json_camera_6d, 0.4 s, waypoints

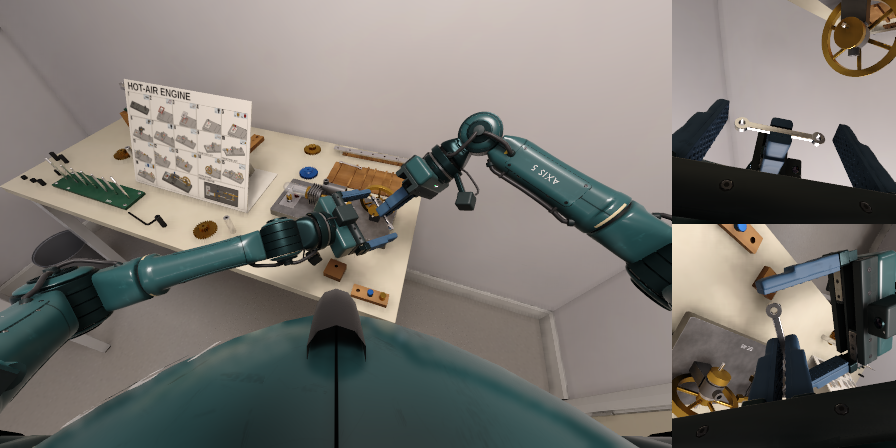R 100 -28 523, -66 56 50, -62 -3 -79, 5. L 85 -18 531, 84 -21 50, -43 -83 36, 100. Base. Head 0 50. Camera 561, 0 -64 -77
{"right": {"position": [0.100, -0.028, 0.523], "rotation": [0.428, 0.825, -0.368, -0.618, -0.030, -0.786], "gripper": 0.005}, "left": {"position": [0.085, -0.018, 0.531], "rotation": [-0.340, 0.516, 0.787, -0.426, -0.830, 0.360], "gripper": 0.100}, "base": [0.000, 0.000, 0.000], "head": [0.001, 0.874]}

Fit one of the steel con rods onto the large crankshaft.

{"right": {"position": [0.100, -0.028, 0.523], "rotation": [0.428, 0.825, -0.368, -0.618, -0.030, -0.786], "gripper": 0.000}, "left": {"position": [0.085, -0.019, 0.531], "rotation": [-0.339, 0.516, 0.787, -0.426, -0.830, 0.360], "gripper": 0.074}, "base": [0.000, 0.000, 0.000], "head": [0.002, 0.874]}
